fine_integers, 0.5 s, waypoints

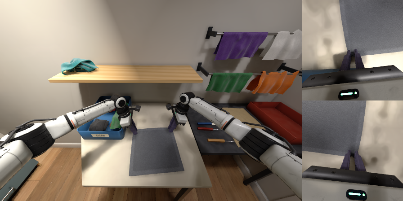R 569 -130 17, -2 22 -98, 100 7 0, 16. L 553 103 17, 2 -23 -97, -100 -8 0, 16. Base. Head 0 38. Camera 155 0 577, 79 0 -61, 0 -100 0
56897,-13027,1689,-20259,-21698,-2266,1633,55267,10308,1713,21785,-20209,2571,1550,0,0,0,-20,6591

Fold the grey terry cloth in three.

56904,-13128,1189,-20219,-21669,-2210,1069,55200,10394,1095,21792,-20205,2522,755,-1,0,0,-25,6590
